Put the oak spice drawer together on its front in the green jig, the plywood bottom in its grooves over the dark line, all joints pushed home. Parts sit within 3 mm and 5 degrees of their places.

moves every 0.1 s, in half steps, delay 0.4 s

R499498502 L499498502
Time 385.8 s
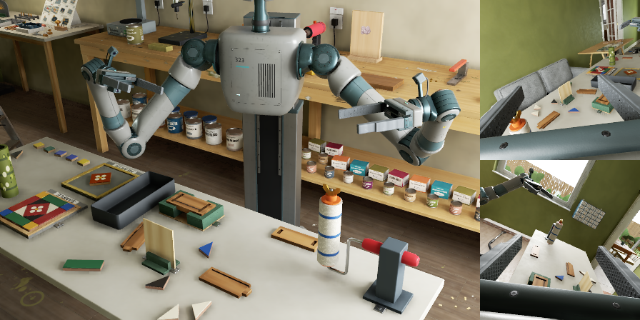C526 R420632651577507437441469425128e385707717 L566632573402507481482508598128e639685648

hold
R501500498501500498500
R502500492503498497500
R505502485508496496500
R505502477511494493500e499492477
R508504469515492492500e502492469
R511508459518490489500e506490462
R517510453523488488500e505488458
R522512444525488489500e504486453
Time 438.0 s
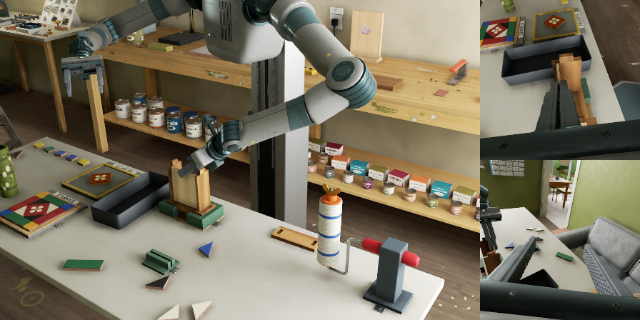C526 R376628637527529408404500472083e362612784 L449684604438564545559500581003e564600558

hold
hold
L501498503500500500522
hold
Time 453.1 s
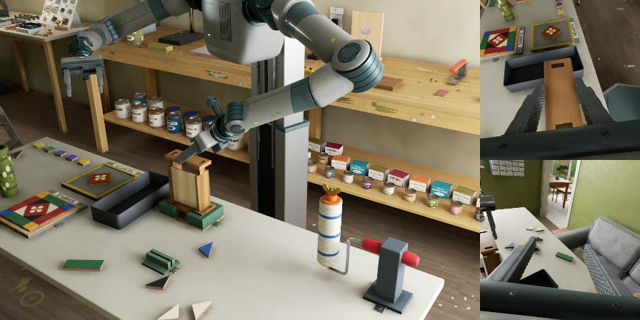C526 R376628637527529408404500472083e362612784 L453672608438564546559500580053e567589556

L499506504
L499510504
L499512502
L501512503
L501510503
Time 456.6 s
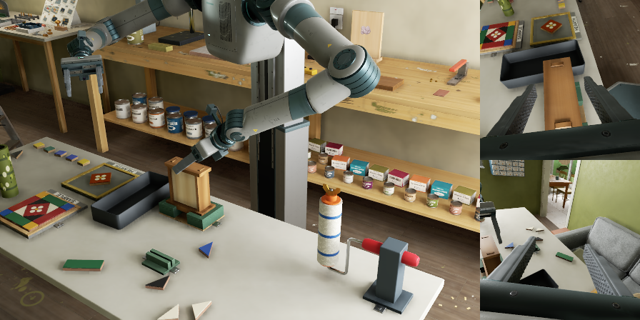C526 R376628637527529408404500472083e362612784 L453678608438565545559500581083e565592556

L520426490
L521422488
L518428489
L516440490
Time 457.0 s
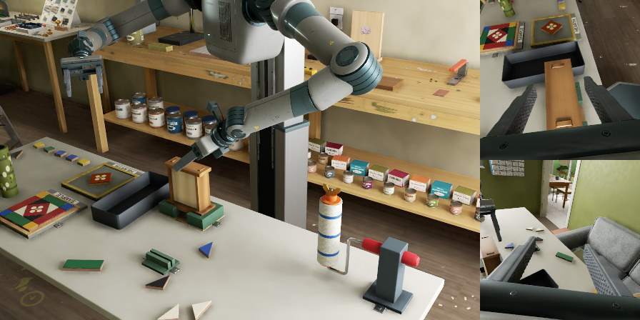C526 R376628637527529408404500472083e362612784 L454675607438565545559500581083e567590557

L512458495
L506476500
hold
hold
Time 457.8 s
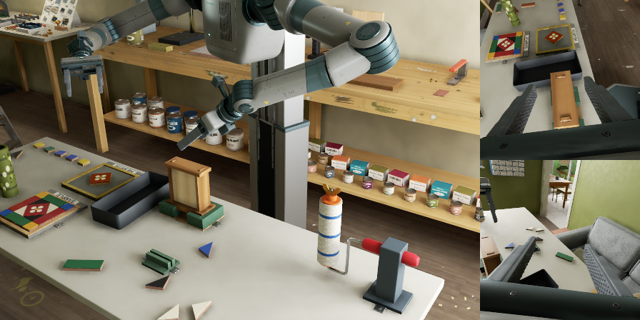C526 R376628637527529408404500472083e362612784 L458657604438565545559500581083e577579560

hold
hold
hold
hold
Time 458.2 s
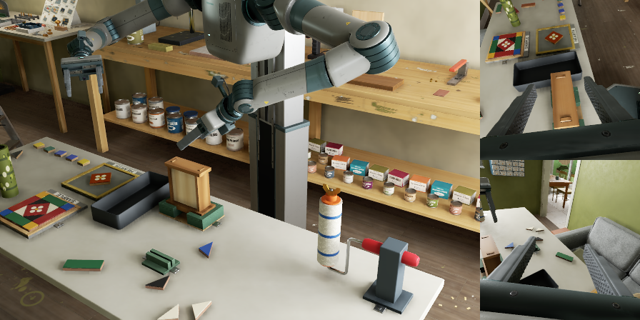C526 R376628637527529408404500472083e362612784 L458657604438565545559500581083e577579560

hold
hold
hold
hold
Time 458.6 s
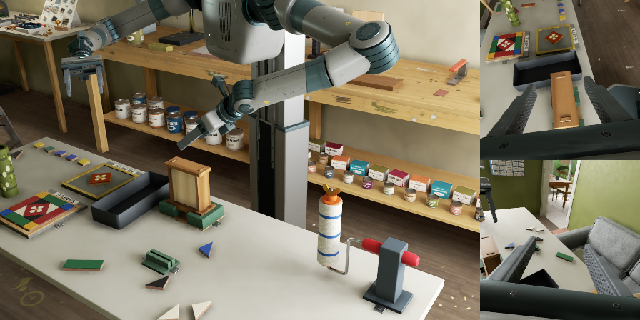C526 R376628637527529408404500472083e362612784 L458657604438565545559500581083e577579560

done
